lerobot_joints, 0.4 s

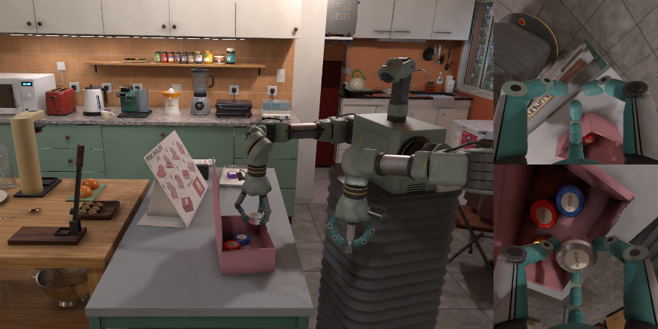R joints 90 11 -86 85 -129 116 45, 513 5 118, 0 0 -100, -99 16 0, 51, tips 0 -33 146, 29 17 146, -29 17 146. L joints 128 64 -125 134 -108 95 93, 349 304 151, 0 0 -100, 53 85 0, 23, tips 0 20 133, 17 -10 133, -17 -10 133. Torso joints 392. Base. Camera 895 1152 693, -28 -91 -31, -96 28 2
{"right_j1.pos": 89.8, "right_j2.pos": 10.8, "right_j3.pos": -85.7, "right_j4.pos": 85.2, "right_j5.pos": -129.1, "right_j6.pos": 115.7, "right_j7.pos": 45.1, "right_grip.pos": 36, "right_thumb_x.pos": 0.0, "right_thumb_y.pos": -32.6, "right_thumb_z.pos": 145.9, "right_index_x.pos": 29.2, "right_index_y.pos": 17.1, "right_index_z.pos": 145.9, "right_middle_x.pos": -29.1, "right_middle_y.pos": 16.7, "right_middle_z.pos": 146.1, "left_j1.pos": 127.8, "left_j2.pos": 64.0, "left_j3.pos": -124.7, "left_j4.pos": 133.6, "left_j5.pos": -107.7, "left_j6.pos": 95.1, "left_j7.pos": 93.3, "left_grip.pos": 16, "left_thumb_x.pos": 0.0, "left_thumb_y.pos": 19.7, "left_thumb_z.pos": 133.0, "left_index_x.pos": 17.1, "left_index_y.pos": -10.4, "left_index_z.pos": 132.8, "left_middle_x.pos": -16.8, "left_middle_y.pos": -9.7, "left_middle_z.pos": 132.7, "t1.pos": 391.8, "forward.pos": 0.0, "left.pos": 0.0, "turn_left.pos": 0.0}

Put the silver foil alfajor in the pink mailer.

{"right_j1.pos": 90.0, "right_j2.pos": 4.2, "right_j3.pos": -86.9, "right_j4.pos": 74.4, "right_j5.pos": -128.8, "right_j6.pos": 113.7, "right_j7.pos": 41.0, "right_grip.pos": 25, "right_thumb_x.pos": 0.0, "right_thumb_y.pos": -18.4, "right_thumb_z.pos": 141.3, "right_index_x.pos": 11.4, "right_index_y.pos": 7.0, "right_index_z.pos": 139.0, "right_middle_x.pos": -10.9, "right_middle_y.pos": 6.0, "right_middle_z.pos": 138.8, "left_j1.pos": 127.7, "left_j2.pos": 63.9, "left_j3.pos": -124.5, "left_j4.pos": 133.7, "left_j5.pos": -107.6, "left_j6.pos": 95.1, "left_j7.pos": 93.6, "left_grip.pos": 17, "left_thumb_x.pos": 0.0, "left_thumb_y.pos": 20.5, "left_thumb_z.pos": 132.7, "left_index_x.pos": 17.7, "left_index_y.pos": -10.5, "left_index_z.pos": 133.2, "left_middle_x.pos": -16.7, "left_middle_y.pos": -9.5, "left_middle_z.pos": 132.4, "t1.pos": 391.8, "forward.pos": 0.0, "left.pos": 0.0, "turn_left.pos": 0.0}
